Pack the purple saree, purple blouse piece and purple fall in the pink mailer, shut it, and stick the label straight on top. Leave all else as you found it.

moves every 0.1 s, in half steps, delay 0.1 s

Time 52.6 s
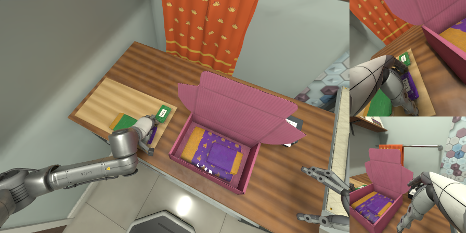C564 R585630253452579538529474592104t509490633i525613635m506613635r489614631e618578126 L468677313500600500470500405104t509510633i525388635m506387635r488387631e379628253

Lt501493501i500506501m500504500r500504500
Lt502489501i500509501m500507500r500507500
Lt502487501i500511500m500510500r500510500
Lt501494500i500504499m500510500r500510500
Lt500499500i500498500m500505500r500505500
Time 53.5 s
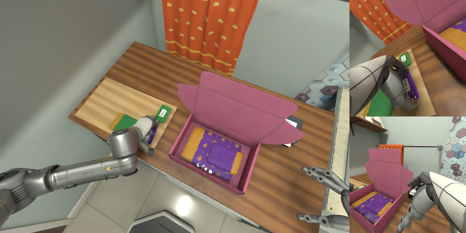C564 R585630253452579538529474592104t509490633i525613635m506613635r489614631e618578126 L468677313500600500470500405085t511499634i525398635m506397635r488397631e379628253

L499484498t502464497
L497464499t502466497i499520500r500505500
L497440499t502467498m500510500
L500442500t502467498i499518501
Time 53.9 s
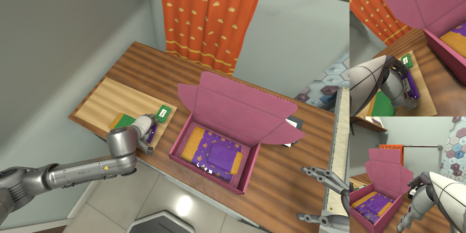C564 R585630253452579538529474592104t509490633i525613635m506613635r489614631e618578126 L468672313500600500470500405084t511498634i525398635m506397635r488397631e379627253

L500470500t502468498i499517501m500509500
Lt501469498m500508500
L497498499t501470498
Lt501470498
Lt501470498
R499494503503498501500t500502501i500496501m500498500r500498500 L505494498500502500500t501470499i499516501
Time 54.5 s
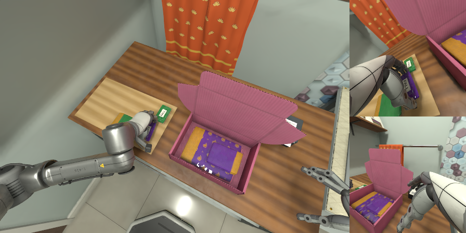C564 R585630253452579538529474592104t509490633i525613635m506613635r489614631e618578126 L468666313500600500470500405084t511498634i525398635m506397635r488397631e378625256

R507476516514496507500t501506501i500492501m500495500r500494500 L538472501500510500500t501470499
R514456533527492512500t501509501i500490501m500492500r500492500 L573450503500518500500t501471499
R519450539534490513500t502510500i500490500m500490500r500490500 L593444498500520500500t501470499e570488559
R520448541536492513500t501507500i500490500m500489500r500490500 L598450490500518500500t501469498i499517501e576490554
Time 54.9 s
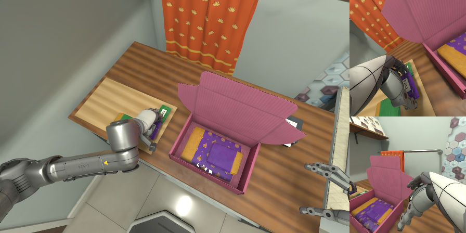C564 R586624257447572544528466590095t509494634i525604636m506608635r489608631e618580127 L477661314500600500463500407084t511498634i525398636m506397635r488397631e384625261

R518448540537492514500i500490499m500489500r500489500 L597464477500512500500t501468498m500509500
R516446541535492515500t501502499i500490500m500489500r500489500 L598478466499508498500t501468498i499518501r501505501
R515448544535492515500t501506500i500496500m500489500r500489500 L598490459t501468498
R513450549534492513500t501509500i500495500m500495500r500495500e489548555 L596498456t501468498
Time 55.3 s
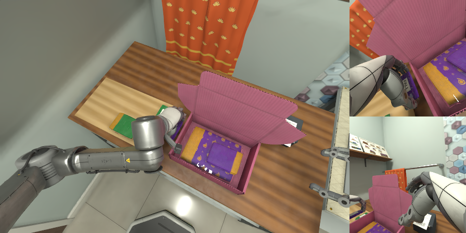C564 R591612267437553557526446580074t511502634i525591635m506594635r489594631e617588133 L499653309500600500454500411084t511498634i525398636m506397635r489397631e403625269

R505454566532492514500t502510500i500496500m500496500r500496500 L593510457t501468498r500504500
R492462582529494511500t500501500i500498500 L582526462t501468498e577512492
R476478596518498507500t500512499i500492499m500494499 L550554476t501468498e542514486
R465494594t500501500i500499500m500499500 L517572488t502468498r500505501e510518478
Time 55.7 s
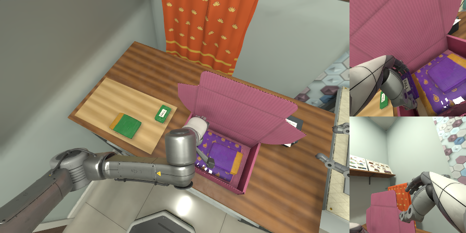C564 R592602282429532563527430566059t512512634i524586636m506587635r489587631e614598149 L520656300500600500454500411084t511498634i525398636m507397635r489397631e422629268

R470498557t501504500 L499568494t502468498
R486498517t500499500 L497550497t502468498
L497526497t502468498r500504500
Lt502468498
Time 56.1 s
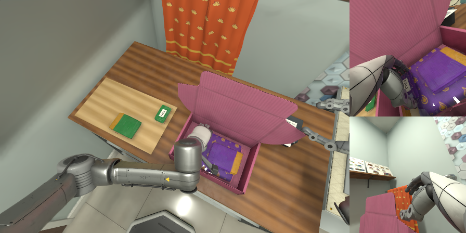C564 R587601296428529563528429564053t513516634i525585635m506586635r489587631e612602162 L522670299500600499454499411084t511498634i525398636m507397635r489397632e423632264

Lt502468498
Lt502468498
Lt502468498
Lt502468498r500505500
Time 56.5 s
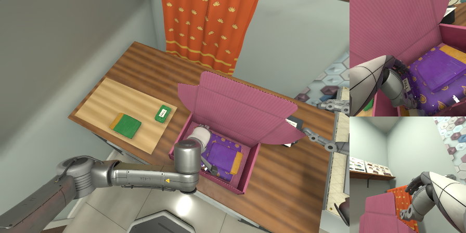C564 R588602295429529564529429564053t513516634i525585635m506586635r489587631e612602162 L522671299500600500454500411084t511498634i525398636m507397635r489397631e423633264

Lt502468498
L496498500t502468498
Lt502468498
L497498499t502468498
Lt502468498
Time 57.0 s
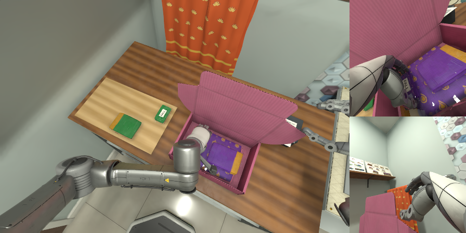C564 R588602295429529564529429564053t513516634i525585635m506586635r489587631e612602161 L522671299500600500454500411084t511498634i525398636m507397635r489397631e422633264

Lt502468498
R478502510 Lt501484500i499509501m500505500r500503500
R442512528 Lt500499500i500501500m500501500r500500501
R421518539 L496500500t500501500i500499500m500499500r500499500
R419520540501498497500 L496502500r500499500
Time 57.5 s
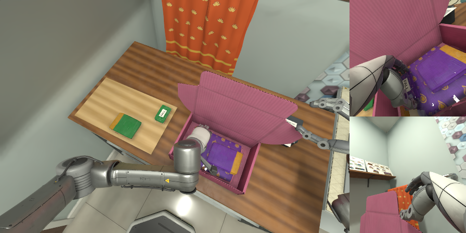C564 R582603298428529564528429564053t513516634i525585635m506586635r489587631e609605164 L522671299500600500454500411086t510499634i525398636m507397635r489397631e423633264

R440516528508498492500 L497504499t500499500i500499500m500499500r500499500
R474508509519496483500 L499506498t500500501i500499500m500498500r500498500
R494502496525494478500 L499508498t499504500i500495500m500495500r500495500
R501500493526492475500 L499512498t499509499i500492499m500490500r500493500
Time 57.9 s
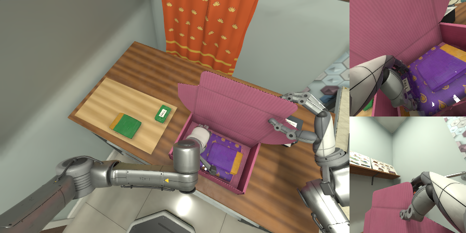C564 R570607304429529564522423560053t513516634i525585635m506586635r489587631e603612171 L522672299500600500454500411089t510501634i525396635m507396635r489395631e422633263

R499502494526492475500 L497514499t499509499i500494500m500489501r500493500
R499500494524490476500 Li500497499m500488500
R498500495524490476500 Lt500501500i499499500
R497500493524490476500 Lm501494500
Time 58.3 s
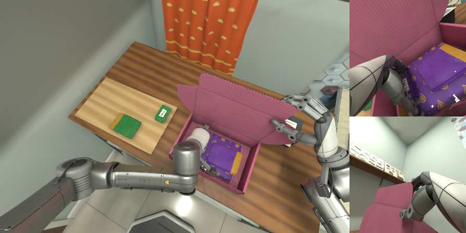C564 R570607303431529566504410544054t513516634i524586635m506586635r489587631e603610175 L522672299501600502454502411104t509511633i525388635m506387635r489387631e422633263

R496500491524488476500i501500500
R498500490526488475500 Lm501499501
R498502490526490475500 Lm500501501
R496502491526490475500i502499500 Lm500502501
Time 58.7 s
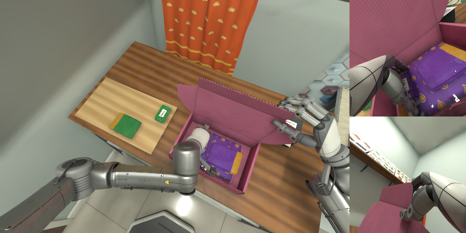C564 R570607301430529565485405526053t513516634i524586635m506586635r489587631e604608179 L522672299501600502454502411104t509511633i525388635m507382634r489387631e422633263

R498504490527490473500 Lm500503502
R498504490527490473500 Lm500504502
R496506491527488473500i502499500 Lt500498501m500505502
R496510491527488473500t499497501 Lm500506502
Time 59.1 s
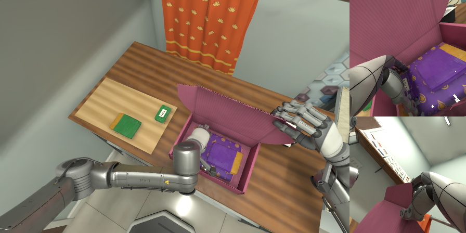C564 R569608298430529566467406506051t513518634i524586635m506586635r489587631e603606183 L522672299501600502454502411104t509511633i525388635m507382635r489387631e422633263

R497514493527490473500t499495501 Lm500507502
R496520491527490473500i503498500
R497530493524490476500t498491501i503497500 Lm500508502
R496542495520490480500t498489500i502495500 Lm500509502
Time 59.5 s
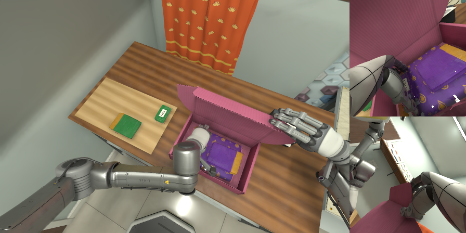C564 R568611296431529566450415485048t514523634i525588636m506586635r489587631e603604187 L522672299501600502454502411104t509511633i525388635m507383635r489387631e422633263

R497552499509496490500t498488500 Lm500510501
R500558504493502503500t498488500i501493500 Lm500511501
R502548504488504507500t498489500i501493499 Lt500497501m500511502
Ri501492499 Lm500511502
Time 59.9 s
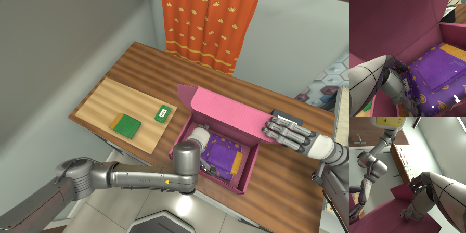C564 R568621296430529566446419478054t513518634i525589636m506586635r489587631e599607191 L522672299501600502454502411104t509511633i525388635m507384635r489387631e422633263

R498510501t499497500i500496500r500499500
Rt501508500i499497500m500497500r500496500 Lm499511502
Rt501515498i498494499m500496499
Rt502521497i498490499m500493499r500497500 Lm499511502
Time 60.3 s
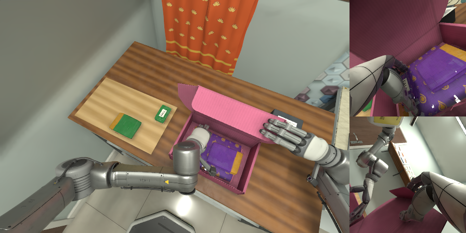C564 R568624296430529566447417480058t513514634i526588636m506588636r489586631e598608191 L522672299501600502454502411104t509510633i525388635m507386635r489387631e422633263

R506490493493502503500t500514498i499491500m500494499r500498500
R523464477481506511500t499500500i500496500m501497500r500500499
R535450470472510517500t497487502i500502500m501502500r500503500 Lm500510502
R538454472469510520500t497483502i500504500m500505501r500504500
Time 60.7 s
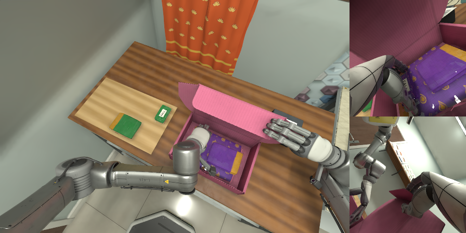C564 R570621294430531565450414487035t516531632i525583636m506583635r489584631e601607187 L522672299501600502453502412104t509510633i525388635m506388635r489387631e422633263

R537464479469510520500t498488501i500503500m500504500
R536472487469510520500
R535480491469510520500
R538490497469510518500
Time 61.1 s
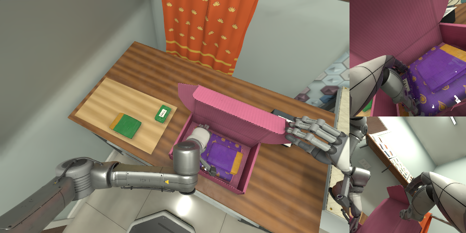C564 R579613289430536562463408511056t513515634i525588635m507587635r489588631e608603176 L522672299501600502453502412104t509510633i525388635m506388635r489387631e422633263

R541500499470510515500
R541506504469512514500 Lm500509502
R542508506469512514500
R542510506469510514500 Lm500508502
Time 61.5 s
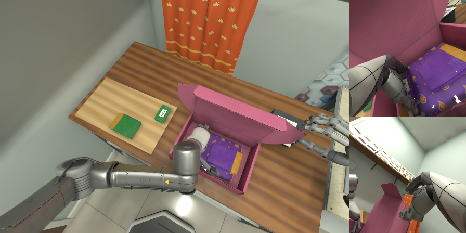C564 R588613289430541559477410536057t513515634i525588635m507588635r489588631e611599172 L522672299501600502453502412104t509510633i525388635m506388635r489387631e422633263

R540512507467510514500
R538512507466512513500
R533516505467512510500
R523526503467512510500 Lt500499500
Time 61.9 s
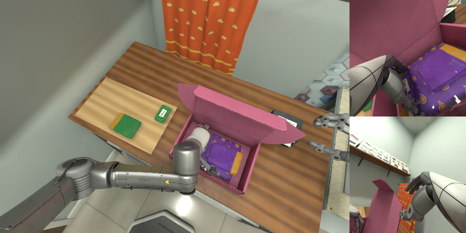C564 R598616290430547553490420559057t513515634i525588635m507588635r489588631e614595171 L522672299501600502453503412104t509509633i525388635m506388636r489387631e422633263

R512534503467512510500 Lm500508501
R501544502467512506500
R491552500467512504500
R487554499465514504500 Lm500507501
